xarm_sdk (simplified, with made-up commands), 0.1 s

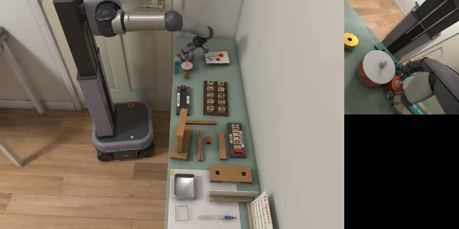R 451 -46 30, -1 0 -100, -99 15 1, 36, tips 13 14 105, 21 63 105, 5 63 105, -8 35 49. Base. Camera 234 -1249 1075, 7 61 -79, 99 -11 0
arm.set_servo_cartesian([451.2, -46.5, 30.2, 179.6, 0.0, -98.4])
arm.set_gripper_position(377)
arm.move_thumb(12.6, 14.4, 104.6)
arm.move_index(20.7, 62.8, 105.4)
arm.move_middle(5.1, 62.8, 105.4)
arm.move_ring(-8.1, 34.9, 49.2)
base.move(0.0, 0.0, 0.0)

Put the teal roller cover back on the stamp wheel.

arm.set_servo_cartesian([449.2, -45.7, 55.4, 179.6, 0.0, -98.4])
arm.set_gripper_position(395)
arm.move_thumb(12.7, 14.1, 104.6)
arm.move_index(19.7, 63.8, 105.4)
arm.move_middle(5.0, 63.8, 105.3)
arm.move_ring(-8.1, 33.9, 54.2)
base.move(-0.1, 0.1, 0.0)
